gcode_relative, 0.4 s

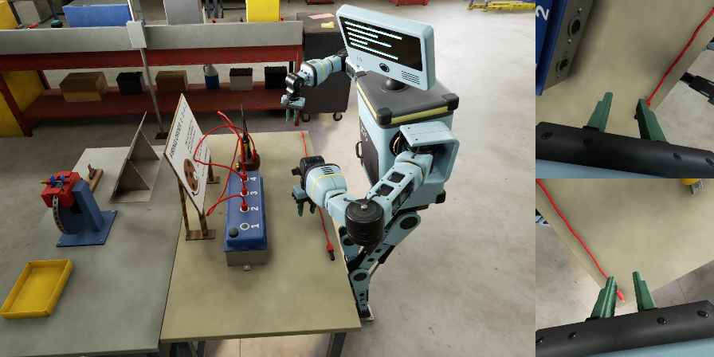R 343 -455 180, 5 0 -100, 95 -30 5, 26. L 352 203 171, 4 1 -100, -96 -29 -4, 37. Base. Camera 524 1100 1083, -3 -77 -64, -100 5 -1

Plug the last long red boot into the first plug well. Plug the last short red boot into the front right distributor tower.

T1 G91 G1 X-49.7 Y-48.8 Z-48.0 A-12.9 B4.7 C8.5 S25.6
T2 G91 G1 X-50.2 Y16.3 Z-43.3 A13.0 B4.6 C-8.4 S37.5
